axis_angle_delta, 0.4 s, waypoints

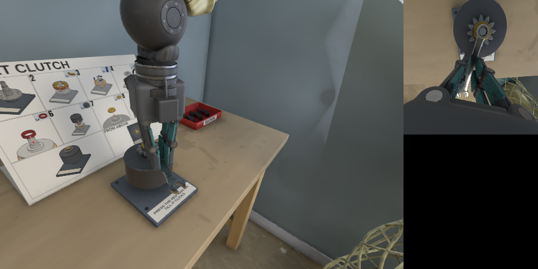R 810 -229 149, -1 0 -100, -93 -36 1, 13. Camera 804 76 375, -20 -84 -50, -98 18 10

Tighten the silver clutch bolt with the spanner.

position: 3.3 0.5 0.0; rotation: -0.01 -0.02 -1.00 27.1; gripper: 0.0
